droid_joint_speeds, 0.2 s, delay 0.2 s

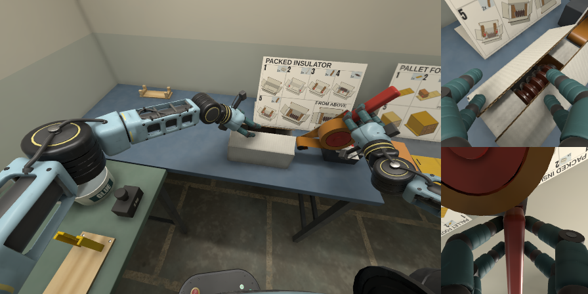R joints 101 107 -126 128 -39 -44 54, 501 -476 1069, 96 -28 0, 25 85 47, 15, tips 19 -16 130, 19 16 130, -19 15 131, -19 -16 130. L joints 84 6 -97 66 88 -30 89, 600 -158 972, 37 -67 -64, -88 -48 0, 75, tips 19 45 131, 19 -46 131, -19 -46 131, -19 47 131. Torso joints 714. Base. Head -6 50. Camera 130 -11 1409, 64 -7 -77, -10 -99 0

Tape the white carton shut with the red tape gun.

[-0.20, -0.17, 0.11, 0.03, 0.05, -0.21, 0.01, 1.00, 0.000, 0.000, 0.000, 0.000, 0.000, 0.000, 0.000, 0.000, 0.000, 0.000, 0.000, 0.000, -0.11, -0.06, -0.01, -0.12, 0.01, 0.07, -0.10, 0.86, 0.000, -0.130, -0.022, 0.000, 0.178, -0.052, 0.000, 0.181, -0.053, 0.000, -0.180, -0.051, -0.001, 0.000, 0.000, 0.00, 0.00, 0.00]
